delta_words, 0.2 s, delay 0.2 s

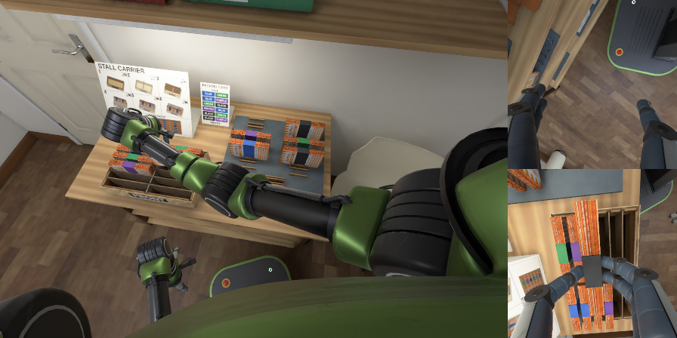R -321 688 438, 7 100 -2, -17 -1 -99, 20, tips 0 -18 145, 12 19 146, -12 19 147. L -276 918 59, -6 99 16, 35 17 -92, 126, tips 0 75 145, 12 -74 147, -12 -74 147. Base. Head -15 62. Camera 904, 0 89 47, 100 0 0

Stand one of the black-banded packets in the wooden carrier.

R left 1 down 6 away 1 tipaway 0 close 15t500510496i500492497m500491497 L right 0 B500500500
